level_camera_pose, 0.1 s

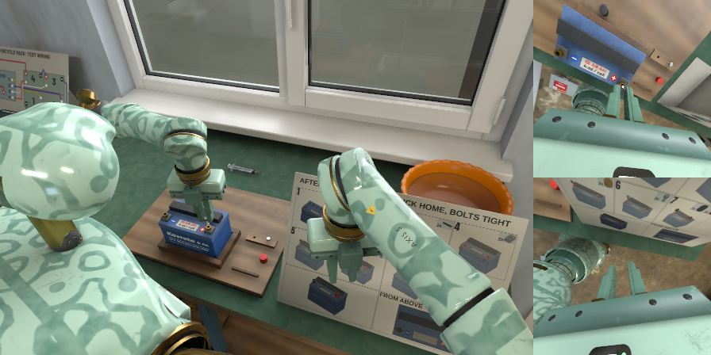R 86 544 368, 1 100 0, 100 -1 4, 21. L -184 608 578, 0 100 -1, 99 0 -13, 9. Base. Camera 772, -5 66 75, 100 8 0
R521636342501600500600499504021 L454652395500600499599500487009 B500500500

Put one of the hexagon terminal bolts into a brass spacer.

L454653395500600499599500487000
